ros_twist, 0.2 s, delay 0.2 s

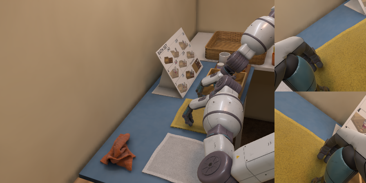R 590 -394 839, 2 1 -100, 100 0 2, 52, tips 21 22 153, 30 94 155, 6 94 155. L 593 -183 839, 2 0 -100, -100 0 -2, 52, tips 22 -22 153, 30 -94 155, 6 -94 154. Camera 342 943 1693, 38 -77 -50, -91 -40 -8

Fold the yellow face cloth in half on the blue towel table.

right_twist: {linear: {x: 0.000, y: 0.000, z: 0.000}, angular: {x: 0.00, y: 0.00, z: 0.00}}
right_gripper: {position: 0.052}
right_thumb: {thumb_x: 0.000, thumb_y: 0.000, thumb_z: 0.000}
right_index: {index_x: 0.000, index_y: 0.000, index_z: 0.000}
right_middle: {middle_x: 0.000, middle_y: 0.000, middle_z: 0.000}
left_twist: {linear: {x: -0.002, y: -0.003, z: -0.003}, angular: {x: 0.01, y: 0.00, z: -0.04}}
left_gripper: {position: 0.052}
left_thumb: {thumb_x: 0.000, thumb_y: 0.000, thumb_z: 0.000}
left_index: {index_x: 0.000, index_y: 0.000, index_z: 0.000}
left_middle: {middle_x: 0.000, middle_y: 0.000, middle_z: 0.000}
